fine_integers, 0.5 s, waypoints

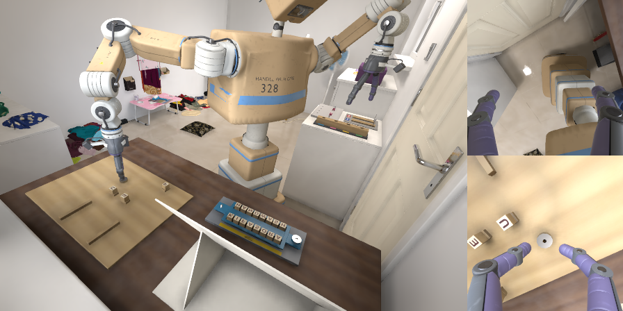R -15 -595 793, 0 0 -100, -99 13 0, 39, tips 0 -28 146, 0 28 147. L 308 200 1090, 0 0 -100, 0 -100 0, 126, tips 0 75 146, 0 -74 147. Base. Camera 693 -632 1292, -68 50 -54, 54 84 10
-1541,-59531,79339,-20720,23582,-34,3893,0,-2796,14611,0,2757,14666,30810,20041,108969,-31400,12,-5,12610,0,7456,14602,0,-7403,14656,0,0,0

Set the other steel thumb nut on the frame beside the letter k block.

-1454,-59420,76314,-20225,24015,-5,3862,0,-2837,14611,0,2792,14653,30800,20034,108968,-31400,13,-21,12610,0,7456,14602,0,-7403,14656,3,-2,1
